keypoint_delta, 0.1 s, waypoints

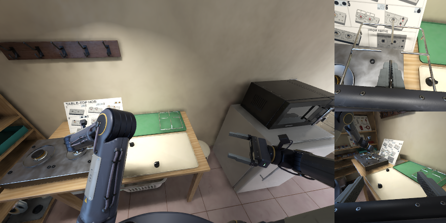R 283 413 300, -90 12 43, 43 -3 90, 110. L -433 554 473, -13 66 74, 99 0 17, 5. Base. Camera 727, 0 61 79, 100 0 0

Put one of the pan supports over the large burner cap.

R500500500501501500501501500 L428500473491498500501498501 B501499500
